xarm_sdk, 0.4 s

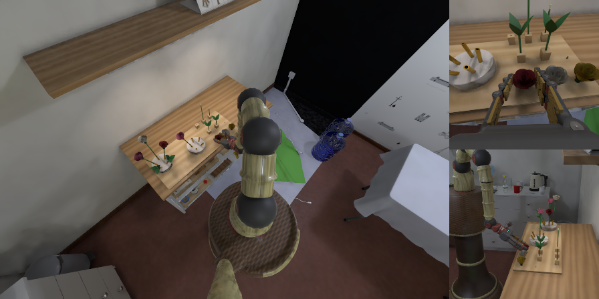R 568 -298 57, 83 -3 -56, -4 -100 0, 49. Base. Camera 27 141 1092, 37 -34 -87, -68 -74 0
arm.set_servo_cartesian([568.5, -297.6, 56.5, 179.9, -56.2, -2.0])
arm.set_gripper_position(318)
base.move(0.0, 0.0, 0.0)

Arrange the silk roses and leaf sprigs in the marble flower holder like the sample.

arm.set_servo_cartesian([568.9, -298.0, 73.4, 179.9, -56.2, -1.9])
arm.set_gripper_position(268)
